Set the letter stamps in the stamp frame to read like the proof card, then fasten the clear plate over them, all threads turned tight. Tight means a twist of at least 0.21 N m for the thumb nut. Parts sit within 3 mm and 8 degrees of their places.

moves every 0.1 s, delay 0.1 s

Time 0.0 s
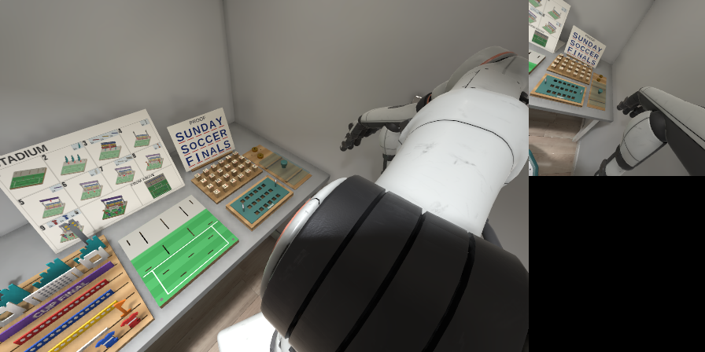C544 R568597371500600500462500592136t521485675i530648677m506649678r482650673l460647646e515531267

hold
Ri499500500m500497500
Ri497500500m500473498r500485502l500497502
Ri494500500m501438479r501441491l502469509
Ri493500499m502425446r502417458l509424494
Rm503447440r503432425l510415454
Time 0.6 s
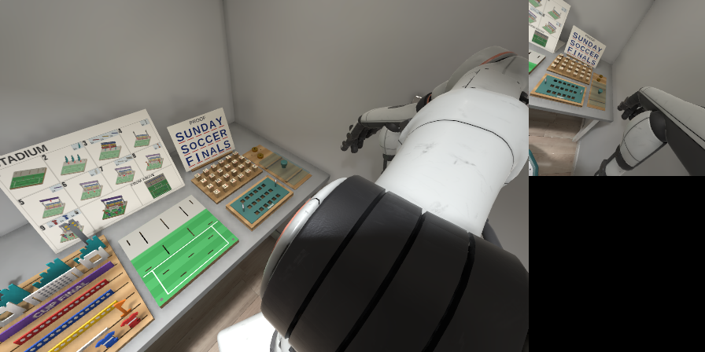C544 R568597371500600500462500592117t521484675i525648677m506598665r483605669l462624654e515531267

Rm502479459r502471436l506449436
Rm501496485l501487452
Rm500499491r501500493l500501483
Ri500501500r501500498l501502492
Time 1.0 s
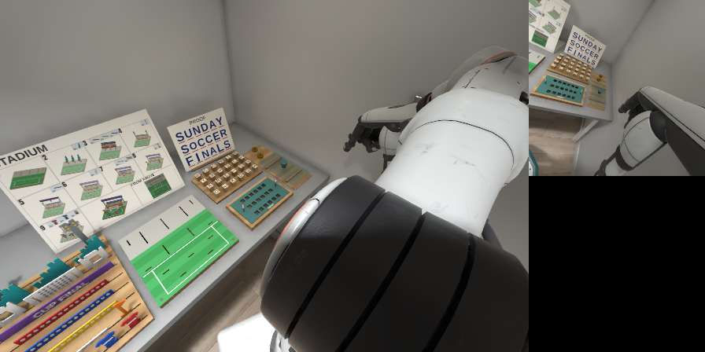C544 R568597371500600500462500592097t521484675i522643678m509562611r485557596l469554590e515531267

R493500505500499500500t500506501i500496500
R484501513500498500500t500511501i500490500
R473503522500497500500t500514501i500488500
R464505530500496500500t500513500i500489500
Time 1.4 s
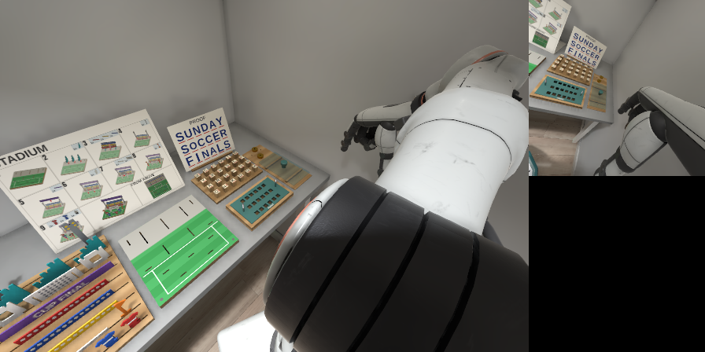C544 R564597374500600500460500592083t522493676i522635678m509561606r486557594l470556585e516531267

R458507534500496500500t500512500i500488500
R458508534501495500500t500512500i500489500
R459510533502495500500t500513500i500489500
R459511534502495501500t500512500i500488494
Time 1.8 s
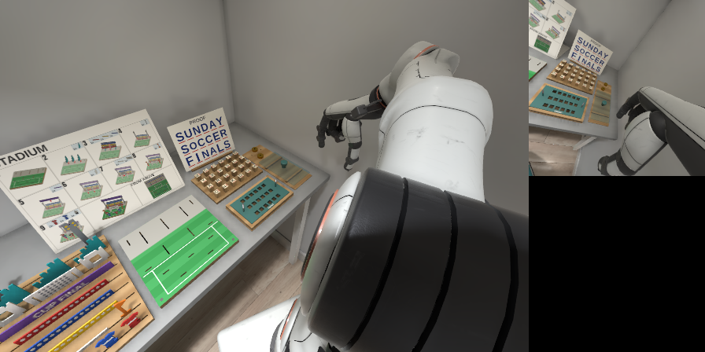C544 R546601389501600499454502589060t522509677i522620678m509561606r486557594l470556585e521530270

R459513533502495501500t500509498i500488488
R458514534502495501500t500509493i501489481
R459515533502495501500t501510485i502490485
R461518532501495501500t501508485i502490492
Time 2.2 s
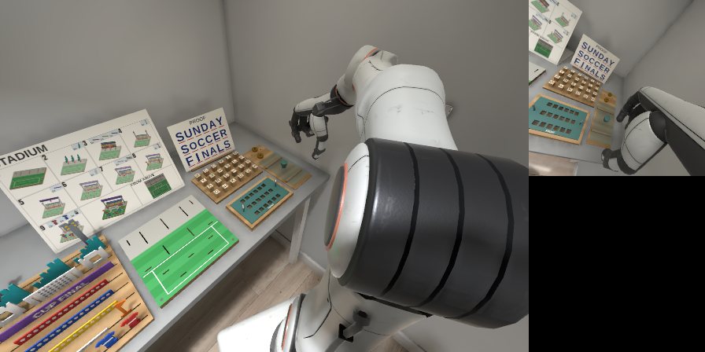C544 R531606402501600499448501585039t522522674i522604665m509561606r486557594l470556585e525530278

R461520532501494501500t499503492i501490498
R462521531502494501500t501506492i501490499
R463523530502494501500t502510494i501494499
R463526530502494501500t502510496i501495500
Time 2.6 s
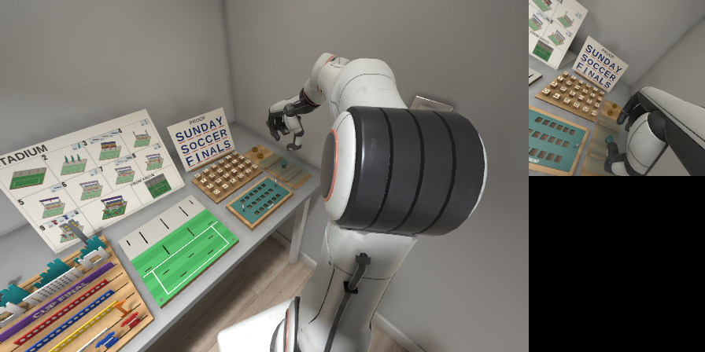C544 R512616417501600498440502580022t523533657i525590657m509561606r486557594l470556585e526532296

R465530529502493501500t501507499i500496500
R468533526502493502500t500507500
R475531520502493502500t500500499i500497499m500501499r499500499
R484527513501494501500t501507497i502490496m500500497r499501497l500500497
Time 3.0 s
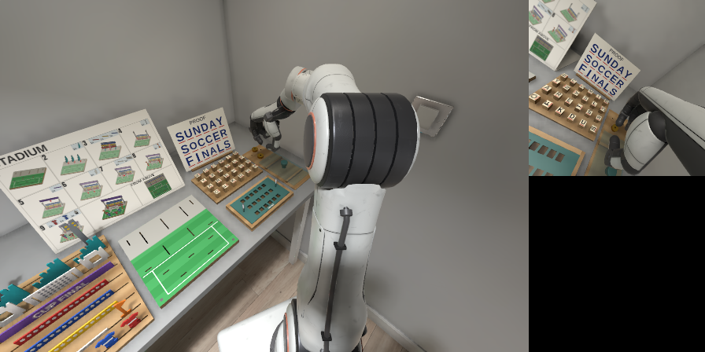C544 R497630429501600499432501573009t524543655i525587657m509561606r486557594l470556585e524537311

R492517506501496501500t500502500i500499500m500501500r500501500l500499500
R498507502t500504501r500500501l500500501
Rt500504499i500498499m500501500r500500499l501500500
Rt500501500i500501500m500500501r500499500l501500500
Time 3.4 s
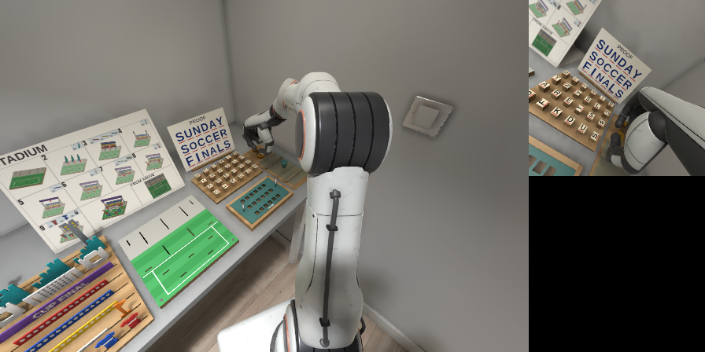C544 R494636432500600499428501569005t525547654i525584656m509562605r486557594l470555584e524539315

Rr500500501
Rr500500501l500500501
Rt500500501
R500498499
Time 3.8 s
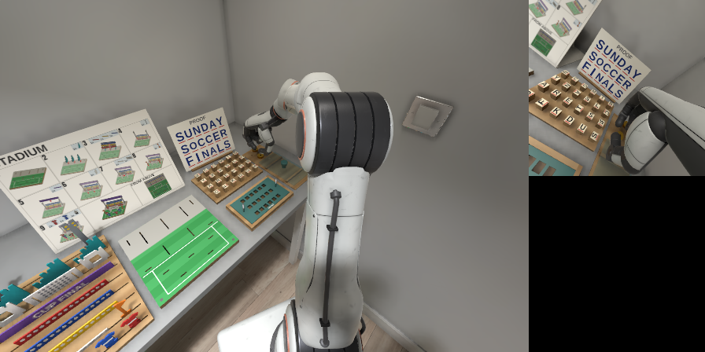C544 R494636432500600499428500570004t525548654i526585656m509562606r486557594l470555585e524539315

hold
hold
hold
R490499497
R478499495501500500500
